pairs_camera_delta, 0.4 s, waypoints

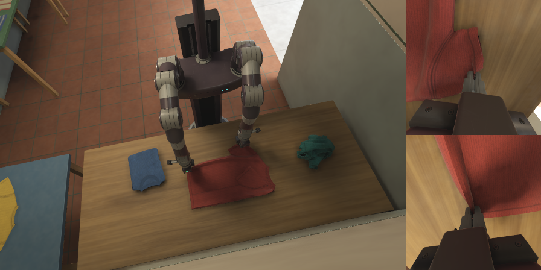R -86 204 1310, 8 42 90, 19 88 -43, 7. L 244 61 1352, 7 44 90, -20 -88 44, 4. Base. Camera 2073, -7 -43 -90

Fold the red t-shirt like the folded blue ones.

R: position x=+0 y=+2 z=+0 rotation rx=-0.1 ry=+0.0 rz=+0.0 grip=+1 | L: position x=+1 y=+2 z=-1 rotation rx=+0.0 ry=+0.4 rz=-0.2 grip=-4 | base forward=+0 left=+0 turn_left=+0.0
